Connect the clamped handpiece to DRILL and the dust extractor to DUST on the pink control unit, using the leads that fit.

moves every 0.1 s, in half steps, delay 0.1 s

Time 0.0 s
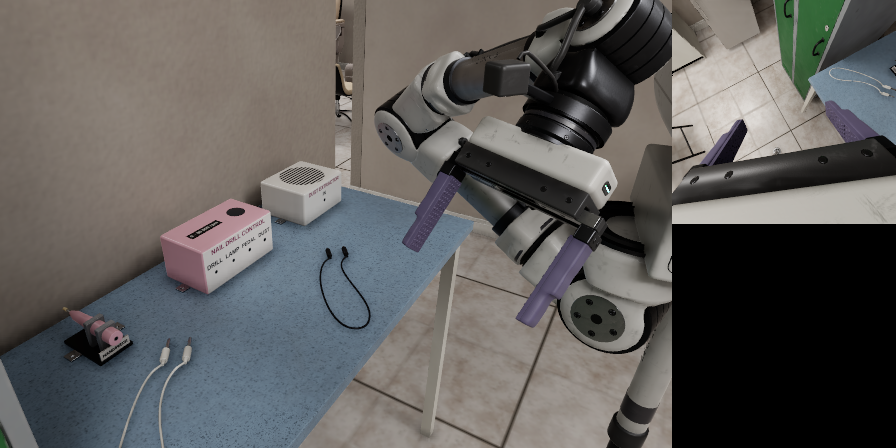C529 R525563335449579467437492577110e528557431

hold
B504498495
B513491483
B525482467
B537473451
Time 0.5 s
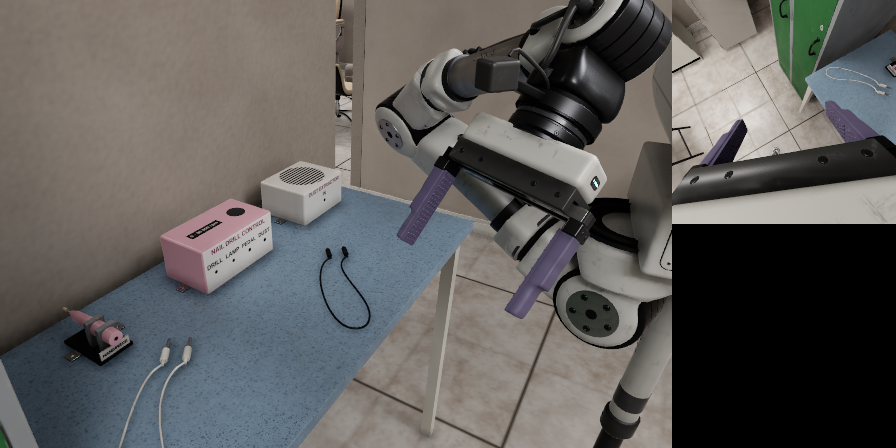C529 R523563341448579469439491579110e528557434

B546466440
B550462433
B550462432
B547465436
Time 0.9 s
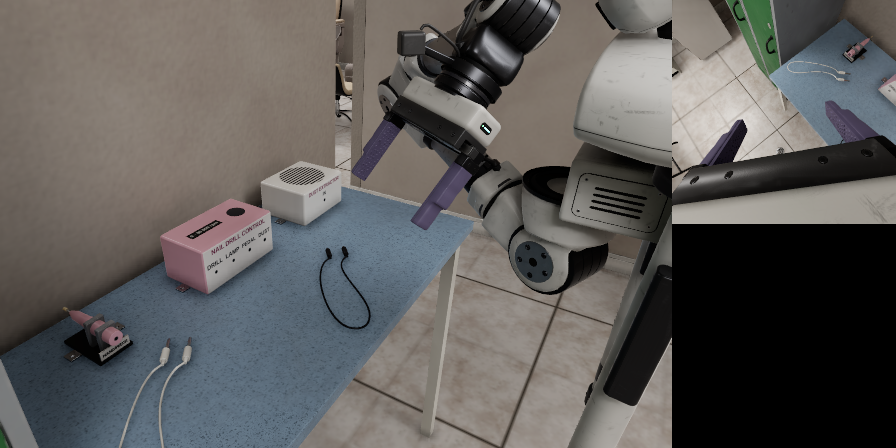C529 R511563387443579479455492589110e535557480

B541470446
B531478460
B518487476
hold
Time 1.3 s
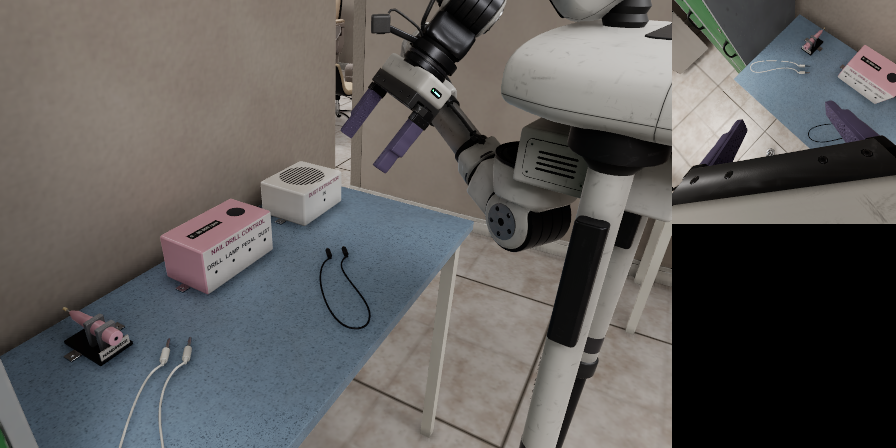C529 R508563418441579485466492594110e542557506

hold
hold
hold
hold
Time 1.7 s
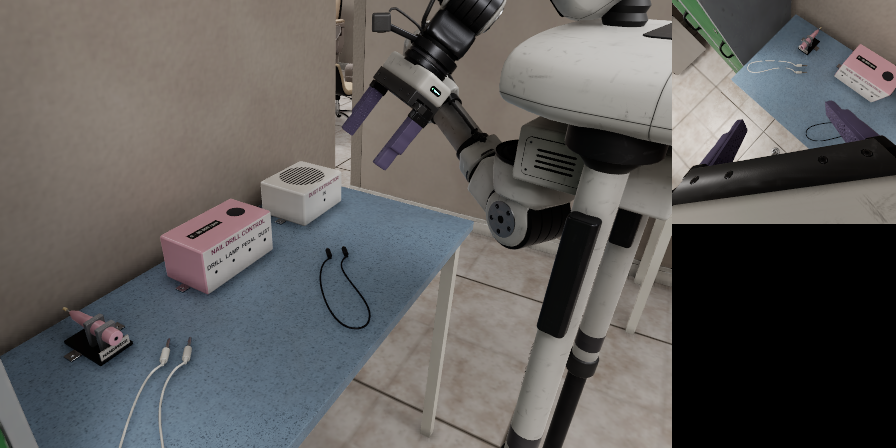C529 R508563417441579486466491594110e543557506

hold
hold
R499510508500504496492
R497522523497512490471
R495542543495524481500
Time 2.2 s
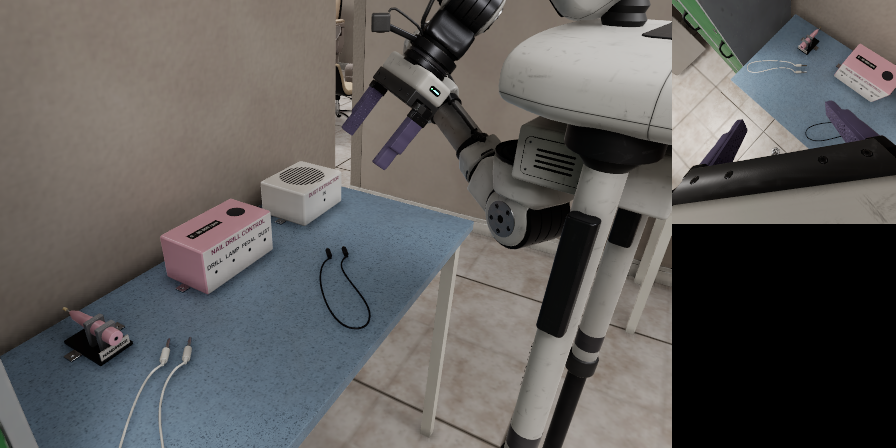C529 R508564418442580487468492594110e543558507

R493560564492534473460e540532534
R490580582491544468460e580524543
R490590595491552468460e589526541
R490594599492558471466e578534536
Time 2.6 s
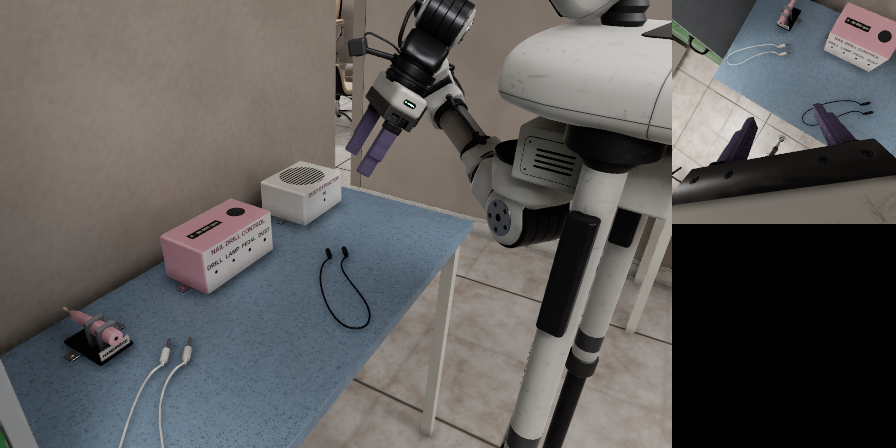C529 R506577432455589495492501600064e556563515

R488594599493558475473e577532529
R486594598494558483500e581526524
R485592600494558489500e575530517
R484590599493560495500e566542518
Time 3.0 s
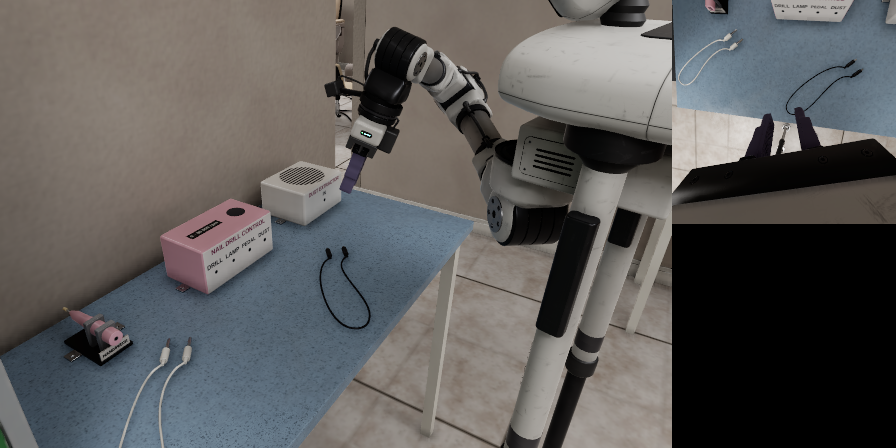C529 R504596452470595505532505594030e571570520

R482590598494558498500e562544517
R482590598497558501500e554540511
R484590599500558500500e545534507
R484590599502558496500e530528506
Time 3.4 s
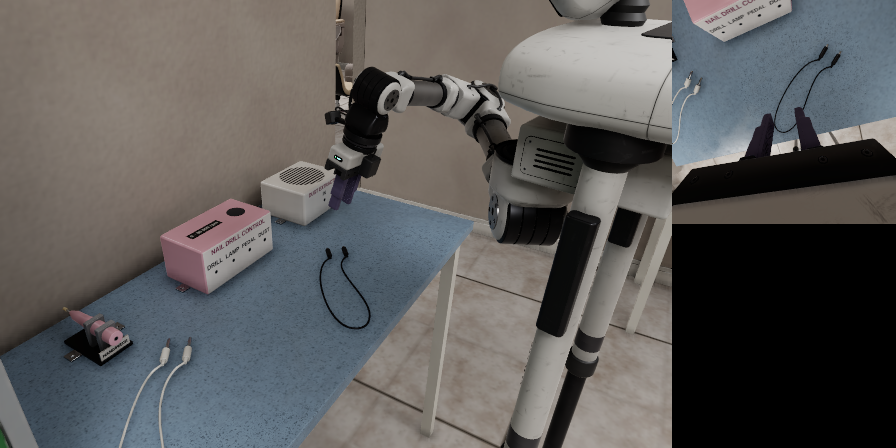C529 R501615472476596513567507574030e582579523

R484590599504556495500e516524504
R483590601507556494500e501518503
R484590597509554493500
R486584583509546495500
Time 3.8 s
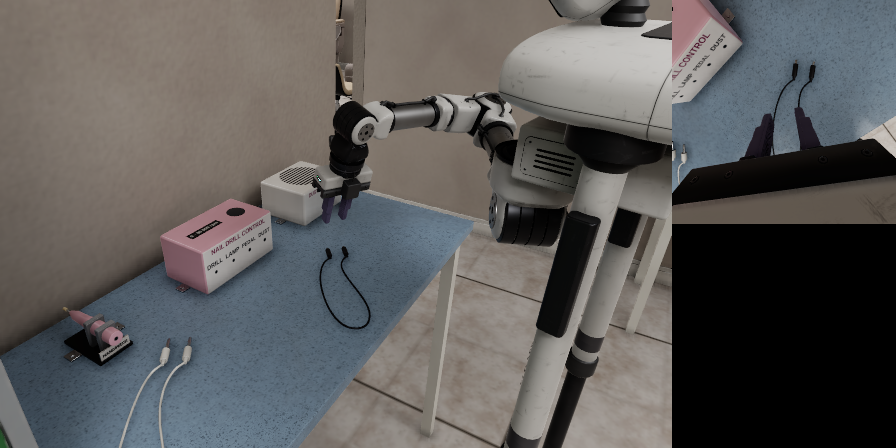C529 R498631489485597521588503547030e584582523

R489578565507536499500
R492558540506524502500
R494538521504512502500
R495518507
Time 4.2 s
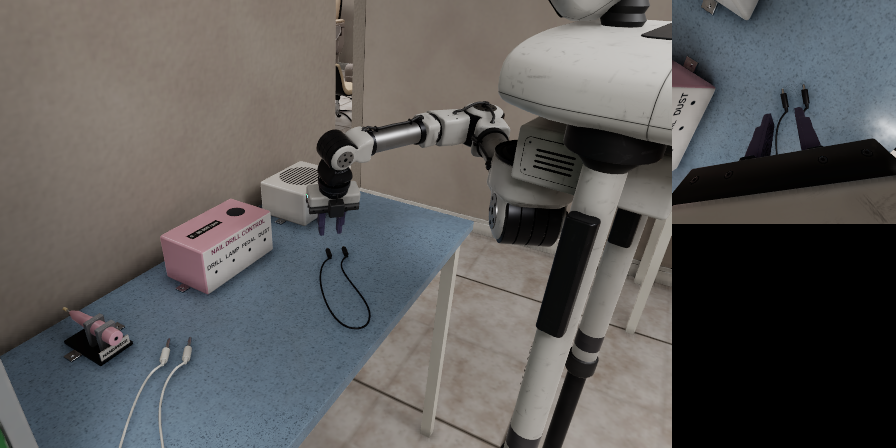C529 R497647503494596528598499522030e582588524

hold
hold
hold
hold
hold
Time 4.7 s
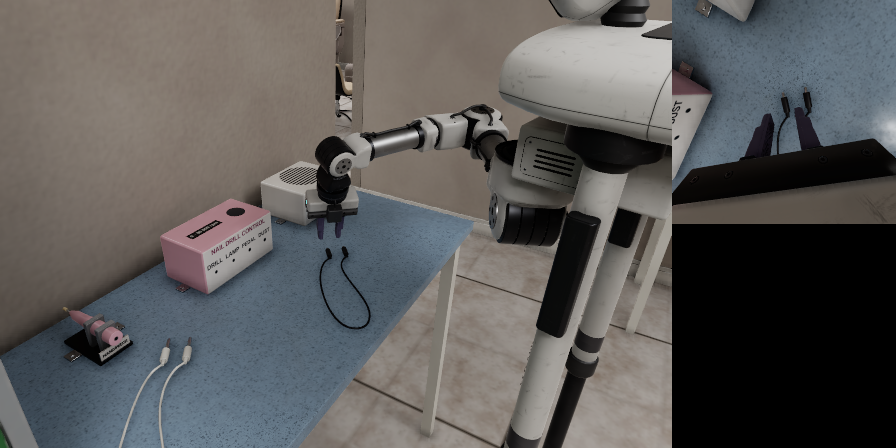C529 R496649503494596529598500520030e582589524

R501498498
hold
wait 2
R499512502
R498526504
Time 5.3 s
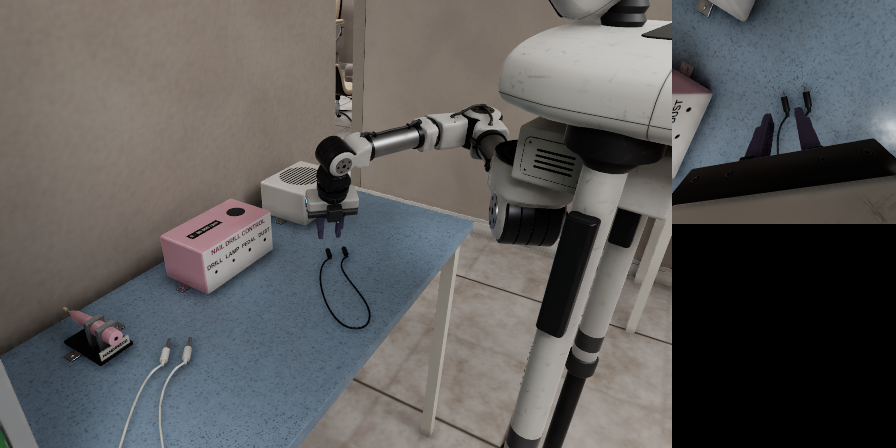C529 R496650503494596529598500520030e582589524

R500546506
R501558509e504522502
R501556509
R498544510500502500500
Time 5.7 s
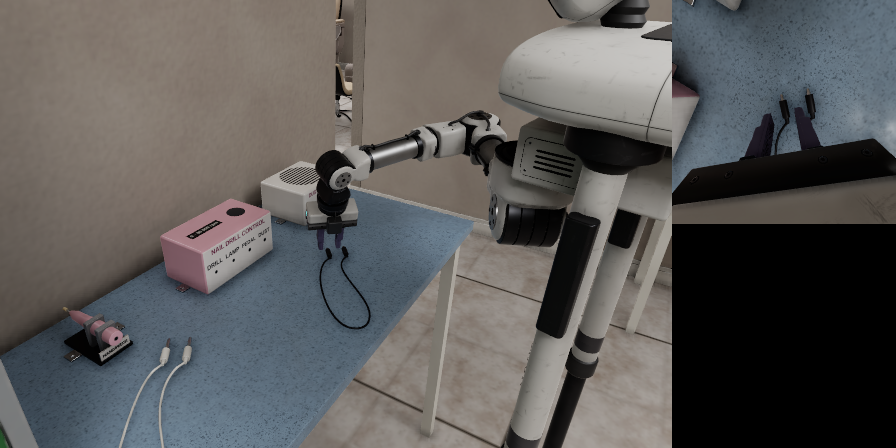C529 R496660505495596529598499520030e582594524

R497528507
R500518504
R501508503
hold
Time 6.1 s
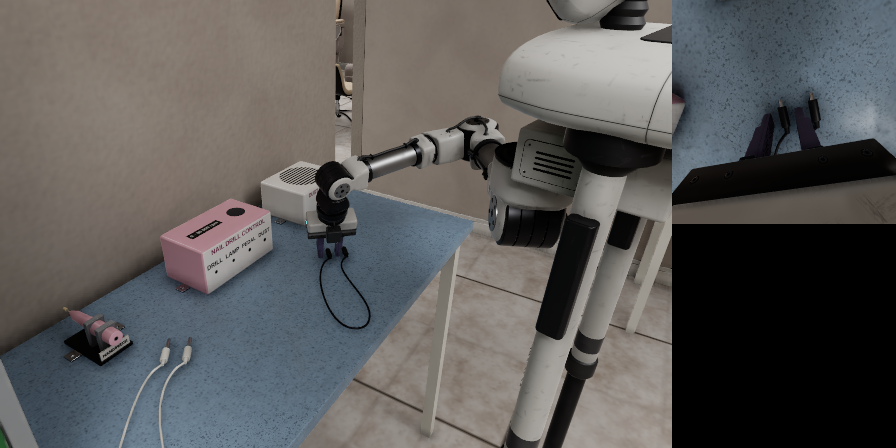C529 R496664506495596529598499520030e582596524

R500502500500500500470
hold
hold
hold
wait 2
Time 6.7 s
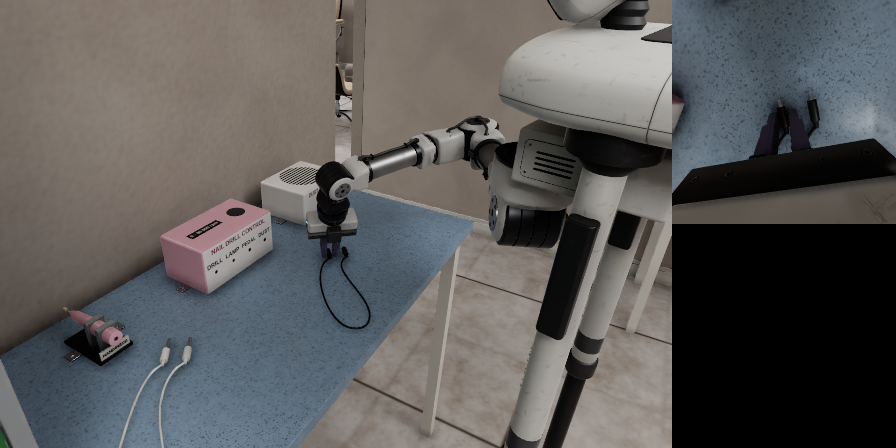C529 R496664506495596529598499520011e582596524

hold
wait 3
R497492501
R497476501500498500500
R498448499500496500500
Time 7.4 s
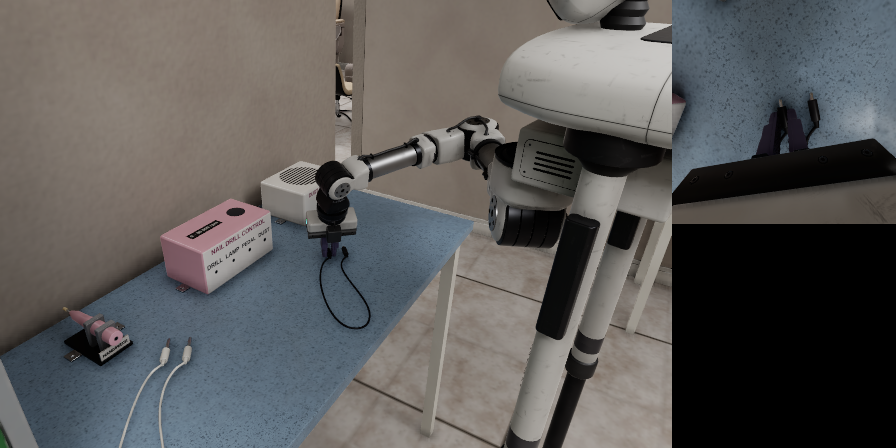C529 R496662506495596529598499520011e582595524

R497424492497494501500
R476412473494484509500
R456416450491474516500e488476497
R434434424490462520500e470488499
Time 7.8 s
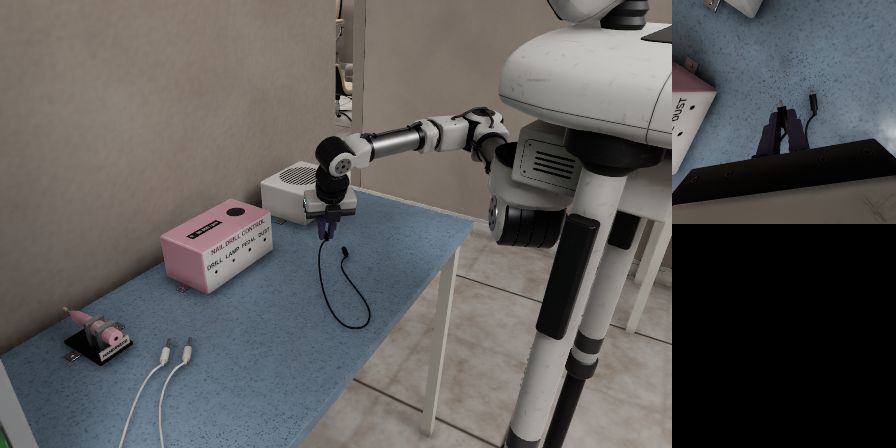C529 R493648502489596526596504527011e583591524

R420456409490454520500e451502499
R413476400494450515500
R413490400499452508500
R416508399506454500500
